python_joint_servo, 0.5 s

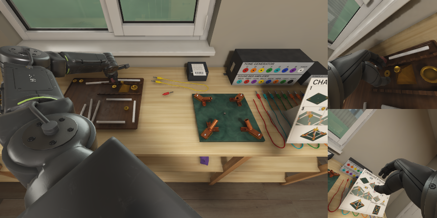R joints 86 92 -81 126 64 -19 30, 511 -288 372, 58 27 -76, 69 32 64, 28, tips 13 19 105, 20 59 105, 5 60 105, -8 34 55, -18 33 50. L joints 72 86 -102 78 51 -48 85, 417 665 82, 0 0 -100, -39 -92 0, 31, tips 12 -18 104, 20 -61 105, 6 -61 105, -8 -34 56, -18 -33 50. Torso joints 741. Base. Head 40 52. Camera 109 49 624, 47 39 -79, 64 -77 0
right.servo_j([1.498, 1.607, -1.416, 2.202, 1.114, -0.330, 0.523])
right.gripper.move(0.028)
right.move_thumb(0.013, 0.019, 0.105)
right.move_index(0.020, 0.059, 0.105)
right.move_middle(0.005, 0.060, 0.105)
right.move_ring(-0.008, 0.034, 0.055)
right.move_little(-0.018, 0.033, 0.050)
left.servo_j([1.264, 1.494, -1.783, 1.369, 0.897, -0.842, 1.486])
left.gripper.move(0.031)
left.move_thumb(0.012, -0.018, 0.104)
left.move_index(0.020, -0.061, 0.105)
left.move_middle(0.006, -0.061, 0.105)
left.move_ring(-0.008, -0.034, 0.056)
left.move_little(-0.018, -0.033, 0.050)
torso.move(0.741)
base.move(0.000, 0.000, 0.000)
head.move(0.698, 0.909)

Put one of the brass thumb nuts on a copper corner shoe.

left.servo_j([1.207, 1.447, -1.800, 1.210, 0.968, -0.749, 1.458])
left.move_thumb(0.013, -0.017, 0.104)
left.move_middle(0.005, -0.061, 0.105)
head.move(0.696, 0.909)
